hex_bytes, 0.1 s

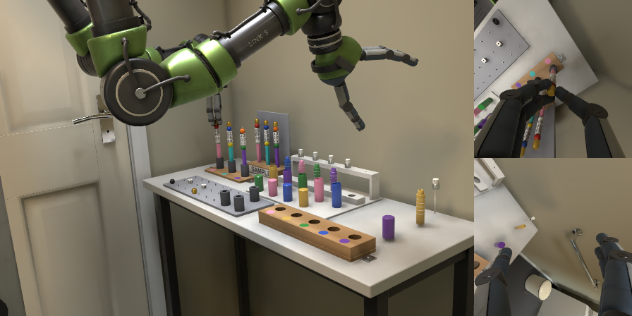R 266 116 927, 78 58 26, 61 -79 -5, 126, tips 0 -75 146, 12 74 147, -12 74 147. L -82 249 1552, -1 100 -2, 15 2 99, 0, tips 0 10 145, 12 -11 147, -12 -3 145. Base. Camera 416, -2 24 97, 100 7 0

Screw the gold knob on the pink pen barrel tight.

8008008008008008000008008008008008008008008008008048067FF7FC80285EFFF800800800800800800800800800800800800
